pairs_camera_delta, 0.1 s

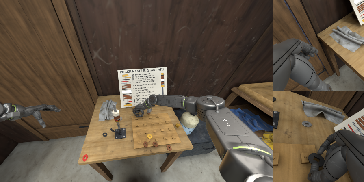R 8 191 709, -14 89 43, -89 -31 34, 12, tips 14 21 91, 15 55 92, 6 37 56, -8 35 50, -18 34 45. L -458 143 492, 34 75 57, -5 62 -78, 81, tips 13 10 103, 18 -89 104, 3 -90 105, -11 -90 102, -24 -88 86. Base. Camera 620, 0 -78 -62

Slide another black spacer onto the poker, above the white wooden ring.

R: position x=-1 y=+1 z=+0 grip=-3 thumb thumb_x=+0 thumb_y=+1 thumb_z=-1 index index_x=+0 index_y=-5 index_z=-2 middle middle_x=+0 middle_y=+0 middle_z=+0 ring ring_x=+0 ring_y=+0 ring_z=+0 little little_x=+0 little_y=+0 little_z=+1 | L: position x=+0 y=+0 z=+0 | base forward=+0 left=+0 turn_left=+0.0
